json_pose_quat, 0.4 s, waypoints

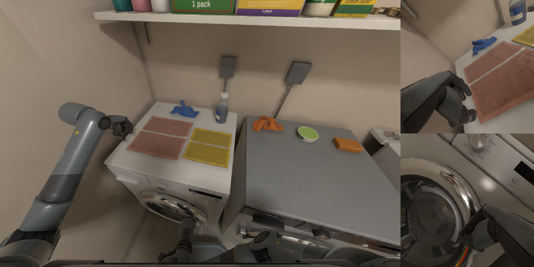R 287 68 567, 41 -5 -91, 90 -14 41, 0, tips 17 39 124, 24 51 124, 6 44 123, -13 51 121. L 564 350 946, 0 0 -100, -99 15 0, 31, tips 17 -23 123, 26 -71 125, 6 -70 124, -15 -71 121. Base. Head 0 46. Camera 128 0 1400, 70 0 -72, 0 -100 0
{"right": {"position": [0.287, 0.068, 0.567], "rotation": [0.157, 0.742, 0.636, 0.142], "gripper": 0.000, "thumb": [0.017, 0.039, 0.124], "index": [0.024, 0.051, 0.124], "middle": [0.006, 0.044, 0.123], "ring": [-0.013, 0.051, 0.121]}, "left": {"position": [0.564, 0.350, 0.946], "rotation": [0.001, 0.652, -0.758, 0.001], "gripper": 0.031, "thumb": [0.017, -0.023, 0.123], "index": [0.026, -0.071, 0.125], "middle": [0.006, -0.070, 0.124], "ring": [-0.015, -0.071, 0.121]}, "base": [0.000, 0.000, 0.000], "head": [-0.001, 0.801]}

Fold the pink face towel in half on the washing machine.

{"right": {"position": [0.301, 0.064, 0.565], "rotation": [0.154, 0.742, 0.638, 0.136], "thumb": [0.017, 0.044, 0.122], "index": [0.024, 0.049, 0.124], "middle": [0.006, 0.050, 0.124], "ring": [-0.013, 0.052, 0.120]}, "left": {"position": [0.566, 0.350, 0.944], "rotation": [0.002, 0.652, -0.758, 0.000], "middle": [0.006, -0.071, 0.125]}}
